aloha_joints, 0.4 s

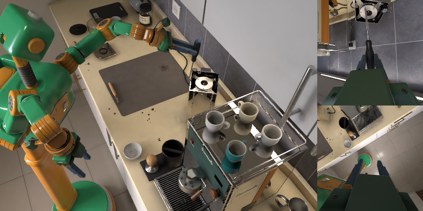R joints 155 -10 132 61 -141 -106 -41, 369 -219 432, 14 16 -98, 17 -98 -14, 44. L joints 119 63 -91 92 -126 70 53, 539 366 437, 86 32 -40, -37 93 -5, 24. Torso joints 936. Camera 716 -569 1262, -20 59 -78, 95 32 0
[2.075, 1.105, -1.583, 1.603, -2.200, 1.218, 0.927, 0.30, 2.711, -0.183, 2.300, 1.058, -2.456, -1.851, -0.708, 0.55, 0.936]

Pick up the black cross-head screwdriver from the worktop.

[2.154, 1.131, -1.491, 1.857, -1.957, 1.384, 1.045, 0.00, 2.706, -0.198, 2.274, 1.161, -2.214, -1.802, -0.894, 0.55, 0.937]
